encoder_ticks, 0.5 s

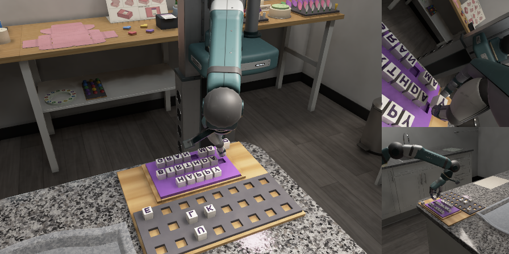R joints 24 61 55 108 156, 531 -207 68, -5 29 -96, -99 8 7, 7, tips 15 31 124, 15 62 125, 6 44 68. Torso joints 682. Base. Camera 1143 -484 561, -80 26 -54, 31 95 0
2318,2743,2676,3273,3819,7,15,31,124,15,62,125,6,44,68,682,0,0,2048

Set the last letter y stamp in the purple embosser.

2320,2769,2657,3276,3804,0,14,35,123,16,58,124,6,44,68,682,0,0,2048
